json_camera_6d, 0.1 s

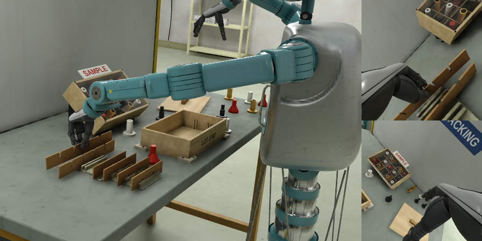R 117 -339 2020, -8 95 30, -95 -16 27, 96, tips 15 -12 123, 21 106 124, 4 106 125. L -312 75 1579, -9 95 30, 82 24 -52, 0, tips 16 -40 124, 25 -53 126, 7 -53 125. Base. Camera 628, 8 -95 -30
{"right": {"position": [0.117, -0.339, 2.020], "rotation": [-0.307, 0.266, -0.914, -0.949, -0.165, 0.271], "gripper": 0.096, "thumb": [0.015, -0.012, 0.123], "index": [0.021, 0.106, 0.124], "middle": [0.004, 0.106, 0.125]}, "left": {"position": [-0.312, 0.075, 1.579], "rotation": [0.563, -0.206, 0.801, 0.822, 0.241, -0.516], "gripper": 0.000, "thumb": [0.016, -0.040, 0.124], "index": [0.025, -0.053, 0.126], "middle": [0.007, -0.053, 0.125]}, "base": [0.000, 0.000, 0.000]}

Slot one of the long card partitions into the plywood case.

{"right": {"position": [0.117, -0.339, 2.020], "rotation": [-0.307, 0.266, -0.914, -0.949, -0.164, 0.270], "gripper": 0.096, "thumb": [0.015, -0.012, 0.123], "index": [0.021, 0.106, 0.124], "middle": [0.004, 0.106, 0.125]}, "left": {"position": [-0.298, 0.049, 1.581], "rotation": [0.563, -0.207, 0.800, 0.822, 0.240, -0.516], "gripper": 0.000, "thumb": [0.017, -0.059, 0.116], "index": [0.022, -0.043, 0.121], "middle": [0.005, -0.045, 0.121]}, "base": [0.000, 0.000, 0.000]}
